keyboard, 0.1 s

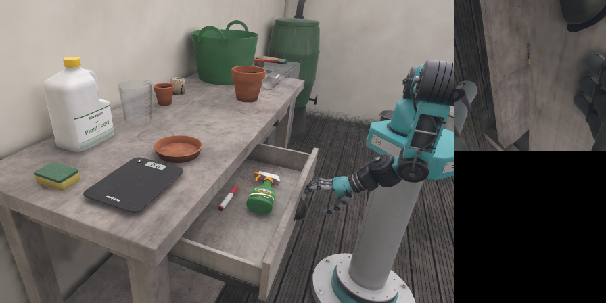R 314 615 861, -72 65 24, -63 -76 19, 87, tips 0 -54 122, 19 51 124, 0 48 124, -19 45 124. Camera 1361, 1 46 89, 100 -3 0

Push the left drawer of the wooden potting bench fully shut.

> a19 w8 z6 index 0 1 -1 ring 0 2 -1
